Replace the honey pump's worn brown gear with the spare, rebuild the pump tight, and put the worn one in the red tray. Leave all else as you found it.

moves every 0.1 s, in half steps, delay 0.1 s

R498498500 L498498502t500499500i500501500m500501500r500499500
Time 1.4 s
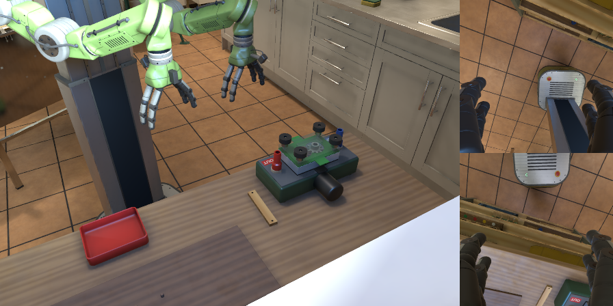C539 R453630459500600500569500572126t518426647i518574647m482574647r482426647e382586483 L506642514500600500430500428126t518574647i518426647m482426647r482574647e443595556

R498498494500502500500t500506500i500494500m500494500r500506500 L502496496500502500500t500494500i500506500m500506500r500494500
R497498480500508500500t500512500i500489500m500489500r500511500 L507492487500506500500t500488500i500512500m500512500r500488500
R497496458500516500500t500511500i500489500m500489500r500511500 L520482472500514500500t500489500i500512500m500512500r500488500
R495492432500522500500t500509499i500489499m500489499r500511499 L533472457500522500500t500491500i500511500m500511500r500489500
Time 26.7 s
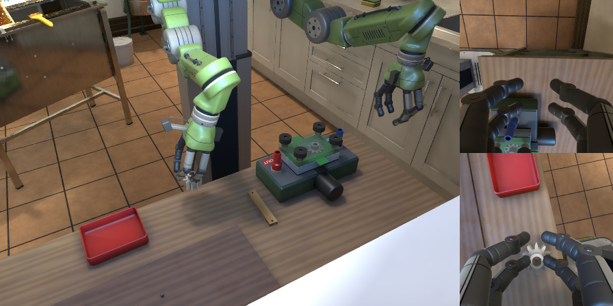C539 R467645412464593489471500596013t518485646i518514646m482516647r482485647e463595492 L605633453500600500545500411034t518525647i518475647m482475647r482525647e567592516

R502528506m500489496 L473490494500518500500
R502548506 L459484487500528500500e484486497
R500558506 L449482484500532500500e480478499
R498554506 L445484484500534500500
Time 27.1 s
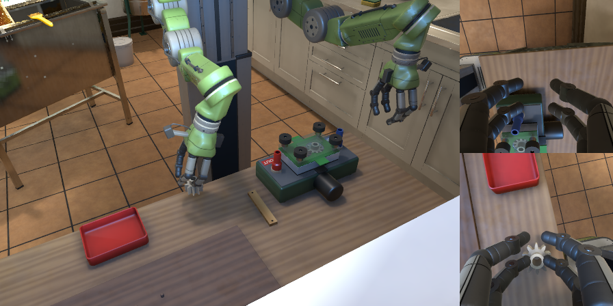C539 R468653413464593490471500596013t518485646i518514646m482516647r482485647e463599492 L598630450500600500530500405034t518525647i518475647m482475647r482525647e563590516

R498542504 L445488484500536500500
R500530502 L447490486500536500500
R500518502m500488495 L447492486500534500500
L447494484500534502500
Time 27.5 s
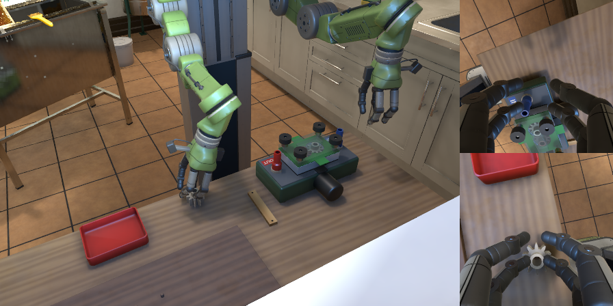C539 R468662414464593490471500596013t518485646i518514646m482516647r482485647e463602492 L586628447501600501504500400034t518525647i518475647m482475647r482525647e559589515

R500500502 L447496484500536502500
L447498484498536500500
Rr500511496 L445498484498534500500
L445500484500534500500
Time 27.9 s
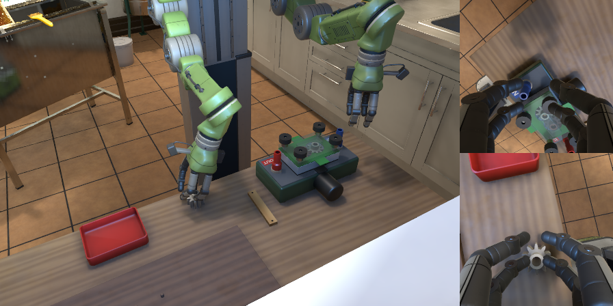C539 R468663414464593489471500596013t518485646i518514646m482515647r482484647e463602493 L575628442501600500477500403034t518525647i518475647m482475647r482525647e555590513

L451500486500532502500
L461498489500524502500
L475498494500514500500
L490500499500506500500
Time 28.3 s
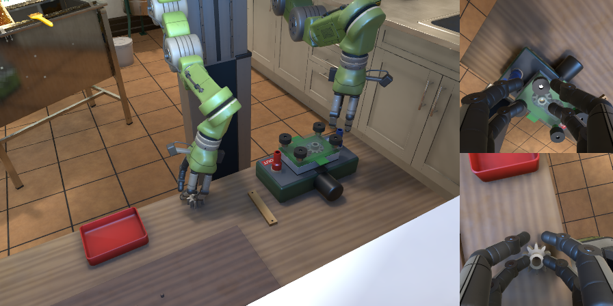C539 R468663413464593489471500596013t518485646i518514646m482515647r482484647e463602493 L565628439500600500458501409034t518525647i518475647m482475647r482525647e552590511

hold
hold
Rr500512496
hold
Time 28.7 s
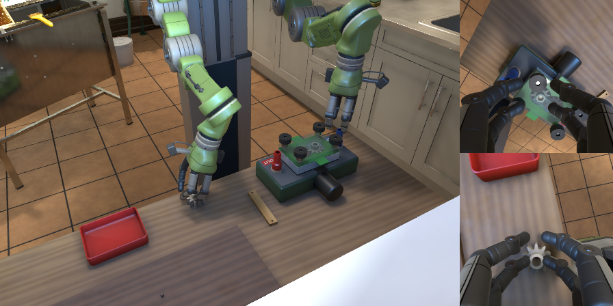C539 R468663414464593489471500596013t518485646i518514646m482515647r482484647e463602493 L564628439500600500456500410034t518525647i518475647m482475647r482525647e552590511

hold
L502498504
hold
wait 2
L498508500498502500500
